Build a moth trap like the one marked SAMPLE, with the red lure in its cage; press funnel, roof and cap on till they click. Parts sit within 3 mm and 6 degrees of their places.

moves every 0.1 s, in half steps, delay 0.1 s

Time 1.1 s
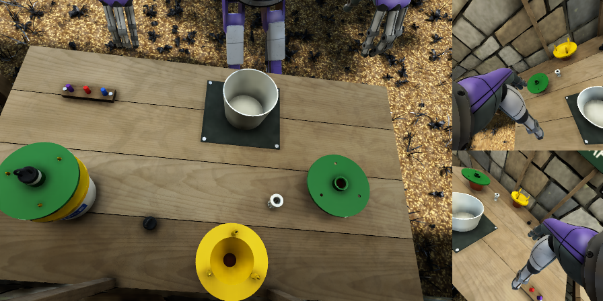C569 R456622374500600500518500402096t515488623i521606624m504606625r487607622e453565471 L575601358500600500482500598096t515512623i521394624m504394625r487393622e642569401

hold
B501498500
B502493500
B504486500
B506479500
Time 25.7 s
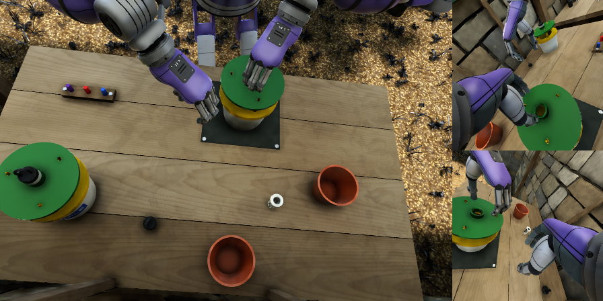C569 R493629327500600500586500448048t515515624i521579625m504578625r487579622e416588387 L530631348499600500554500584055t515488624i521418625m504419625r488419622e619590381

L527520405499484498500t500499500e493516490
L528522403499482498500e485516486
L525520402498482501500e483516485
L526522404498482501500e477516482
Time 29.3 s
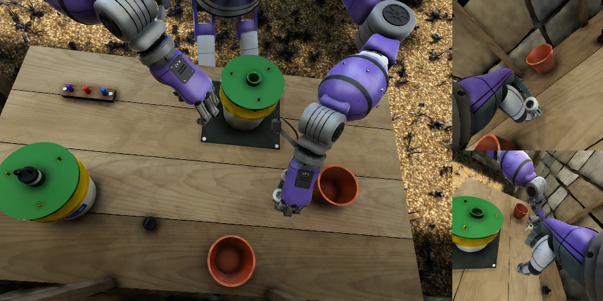C569 R493629327500600500586500448048t515515624i521579625m504578625r487579622e416588387 L546659286499600499518501598029t515478624i521433625m504435625r488441622e600606369

L486420555502506499500m500501500
L481430567500506500500
L481442578500506500500t501496500e536460520
L479448586502506499500e532460521
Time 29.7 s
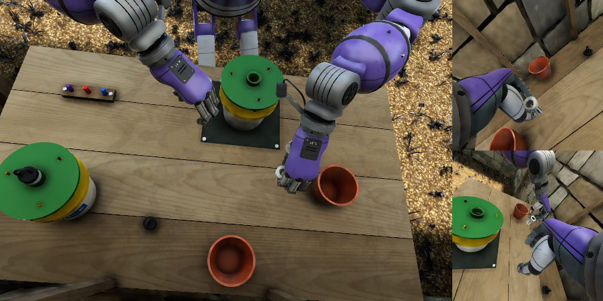C569 R493629327500600500586500448048t515515624i521579625m504578625r487579622e416588387 L544644296500600499521501598028t515477624i521433625m504435625r488439622e605600372

L478454589502508499500t501495499i500504499m500502499e530466522
L476456589502508499500t501494499e526468521
L476454589503508501500e519468519
L476452589503506501500e514466519
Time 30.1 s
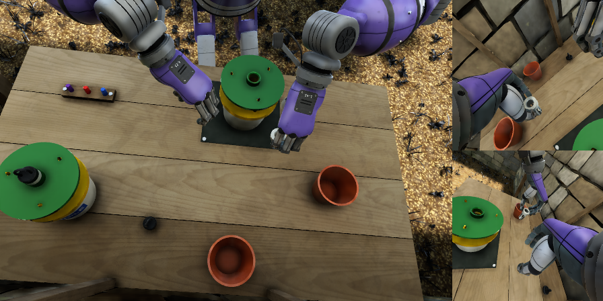C569 R493629327500600500586500448048t515515624i521579625m504578625r487579622e416588387 L540633315500600499526501597028t515477624i521433625m504435625r488440622e612592376

L476456589502506499500e509468516
L476454589502508499500e507466517
L476454589502508499500e503464516
L477460587502508499500e500466515
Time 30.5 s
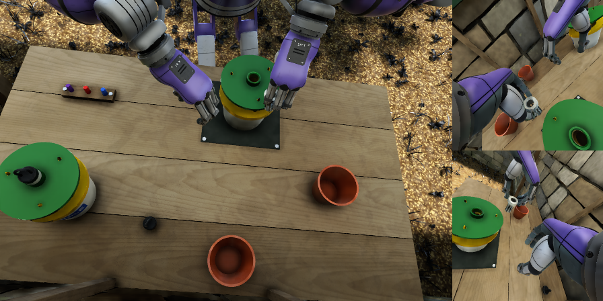C569 R493629327500600500586500448048t515515624i521579625m504578625r487579622e416588387 L535623335500600499531501595028t515477624i521433625m504435625r488440622e615584380

L477482585501508502500e499476511
L479508578501506502500e500486506
L487532550502504499500
L493542519
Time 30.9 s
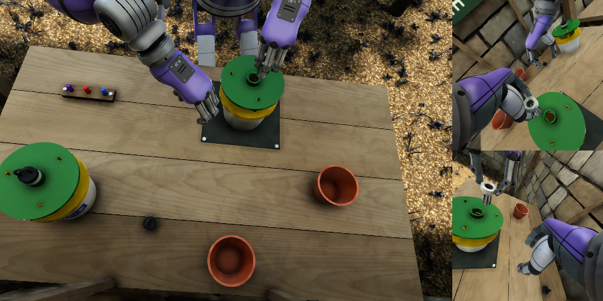C569 R493629327500600500586500448048t515515624i521579625m504578625r487579622e416588387 L530620355500600499536501593028t515477624i521433625m504435625r488440622e615579382

L497530505
hold
hold
hold
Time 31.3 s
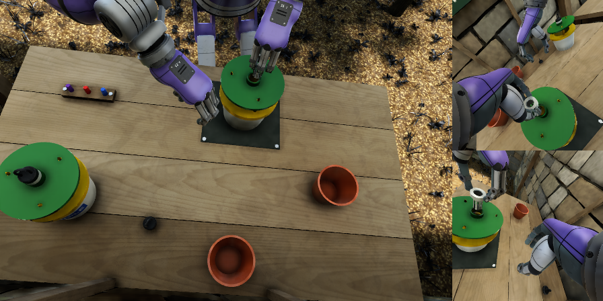C569 R493629327500600500586500448048t515515624i521579625m504578625r487579622e416588387 L529625356500600500537500593028t515477624i521433625m504435625r488440622e615581382

L503500497501500510500
L505498494504500518500
L505498494504500520500
L503498497503500516500
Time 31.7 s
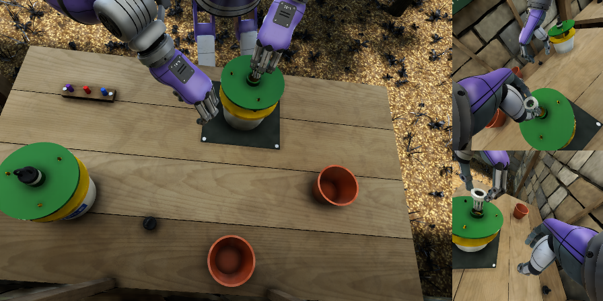C569 R493629327500600500586500448048t515515624i521579625m504578625r487579622e416588387 L530625355494600501536501593028t515477624i521433625m504435625r488440622e618584382

L502500499501500508500
L500500500501500504500
hold
hold
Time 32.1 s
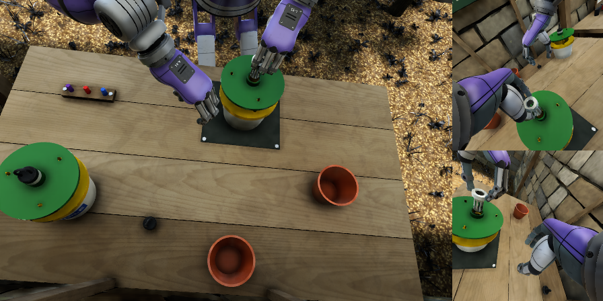C569 R493629327500600500586500448048t515515624i521579625m504578625r487579622e416588387 L530625355486599503536503593028t515477624i521433625m504435625r488440622e621587384

L499506498499500498500
L499512498
L500518500
L500522500t500494499i500505499m501501500
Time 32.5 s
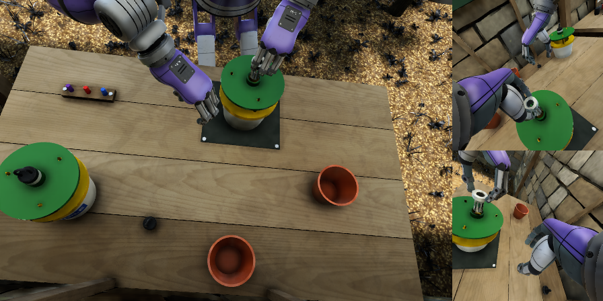C569 R493629327500600500586500448048t515515624i521579625m504578625r487579622e416588387 L530626355486599503536503593028t515477624i521433625m504435625r488440622e621587383

L500532500
L500542500
L500542500
L500536500e501514497
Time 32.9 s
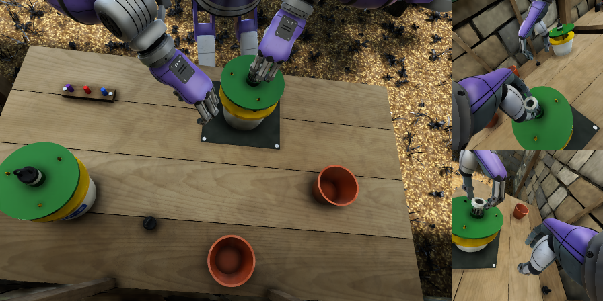C569 R493629327500600500586500448048t515515624i521579625m504578625r487579622e416588387 L530632355486599502536503593028t515477624i521433625m504435625r488440622e621591382

L501524502
L501514502
hold
hold
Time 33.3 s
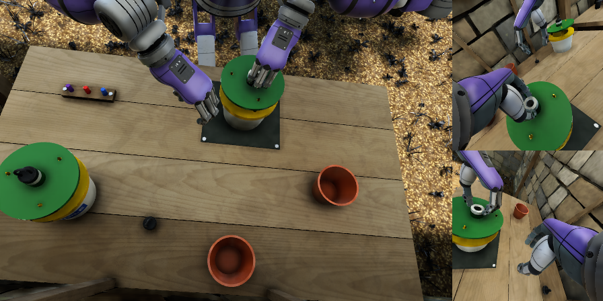C569 R493629327500600500586500448048t515515624i521579625m504578625r487579622e416588387 L530638355486599503536503593028t515477624i521433625m505435625r488440622e621594382

hold
R473512513500502500500t500505500i500495500m500495500r500495500 L500502500t500497500i500502500m500501500
R446524528500506500500e463552541 Lt500499500i500501500m500501500
R427532536500508500500t500505500m500495500r500495500e455572556 Lt500501500i500499500m500499500r500499500
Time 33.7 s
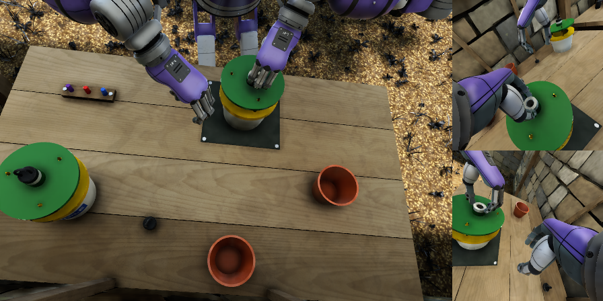C569 R487631330500600500585500447041t515519624i521575625m504575625r487575622e412593391 L530639355486599503536503593028t515477624i522433626m505435625r488440622e622594382

R418534539500508500500t500504500i500496500m500496500r500495500e457574568 Lt500502500i500498500m500498500r500498500
R414536540500508500500t500499500i500501500m499500500 Lt500502500i500497500m500497500r500497500
R414536540501508502500t500505499i500498500m500499500r500498500 L500498500t500503500i500497500m500496500r500496500
R415536542503508501500t500501500m500499500e479546584 L500480500t500505500i500493500m500491500r500489500e501498502
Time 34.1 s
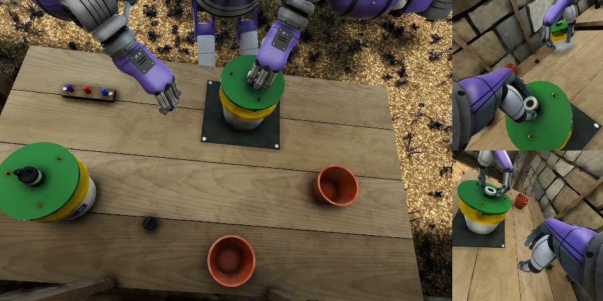C569 R472638338501600499581499442037t515521624i521573625m504572625r488571622e405605403 L530639355486599503536503593033t515479624i522431625m504433625r488437622e622594382

R413538542503508501500t500503500e484540589 L505464496t500503500r500487500e502480508
R413538542501508502500t501510498i500495499m500496499 L535464478501498496500r500489500
R416536539500508500500t500501500i500501500m500499500 L565472460499496492500
R416534539500508500500t500507499i500497500m500498500 L584474448498494492500
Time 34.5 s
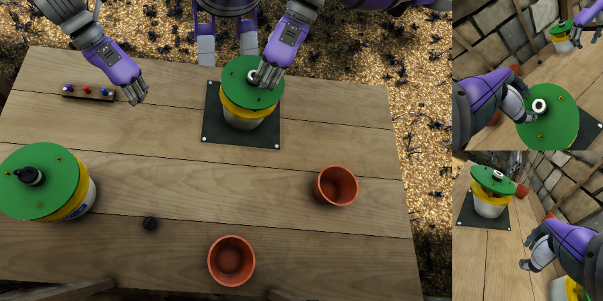C569 R453646347500600500578500437027t516527623i521570624m504570625r488571622e402615423 L535632352488599503535502593043t515483624i522424626m504425625r488424622e623591384

R415536542501508502500t499495501i500501501m500501501e509534575 L590476446499494492500
R417536541501508502500e513532567 L586474447499494490500i499500500
R414538540500508500500m500501500e516528562 L588474447499494490500
R416536539502508499500e515520554 L586478447499494490500
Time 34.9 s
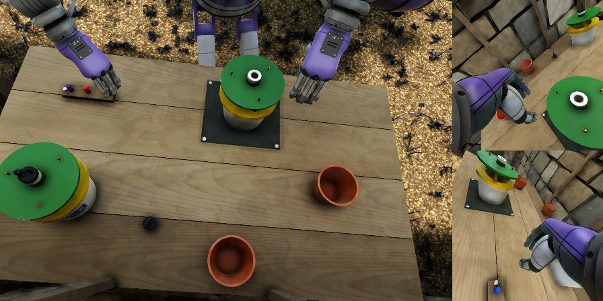C569 R434654356500600499574499432030t515525624i521570625m504570626r488571622e405622440 L554627340494600501531501595043t515483624i521424625m504424625r488423622e632591392

R416538539503508501500e515518548 L583486451498494492500
R418540539501508502500e515514541 L560508464498496494500
R425544536501508502500e515516535 L533530479499496496500
R451546524e511514522 L512526492
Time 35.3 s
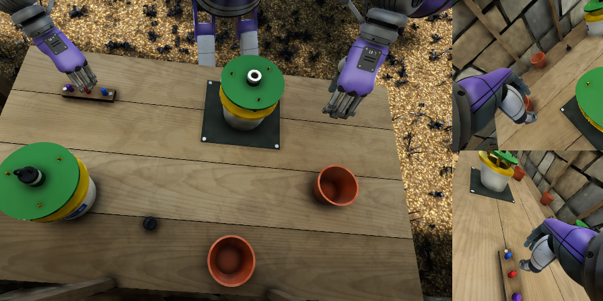C569 R417662365500600500569500428031t515524624i521570625m504570625r488571622e408627450 L569626331499600500528500596043t515483624i521424625m504424625r488423622e636593397

R476546510e507512508
R492530502e503506503
Re501500502
hold
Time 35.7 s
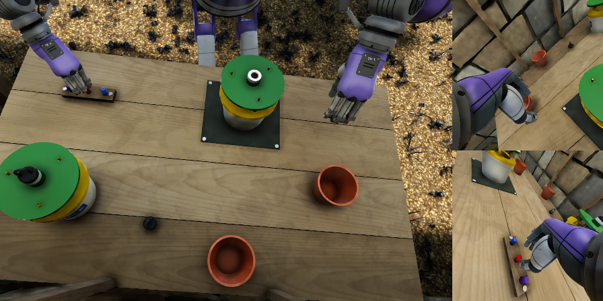C569 R412670367500600500569500427031t515524624i521570625m504570625r488571622e410629453 L570629330500600500527500596043t515483624i521424625m504424625r488423622e637594398

hold
hold
R501518502t500502500i500497500m500497500r500497500
R501536502t500504500i500495500m500495500r500495500
R501538502t500504500i500495500r500495500
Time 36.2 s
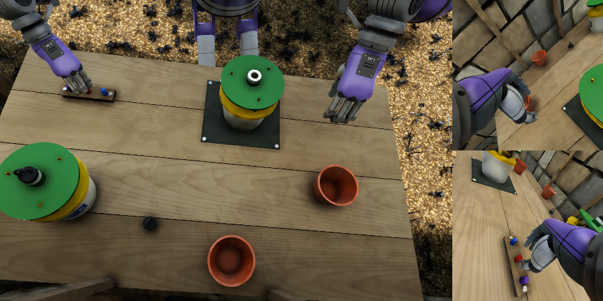C569 R412671368500600500569500427031t515524624i521570625m504570625r488571622e410629454 L570629330500600500527500596043t515483624i521424625m504424625r488423622e637594397

R500530500t500504500i500495500m500495500r500495500
R500520500t500503500i500495500m500495500r500495500e503508501
R500512500t500503500i500495500m500495500r500495500e503508501
Rt500503500i500495500m500495500r500495500e503506501
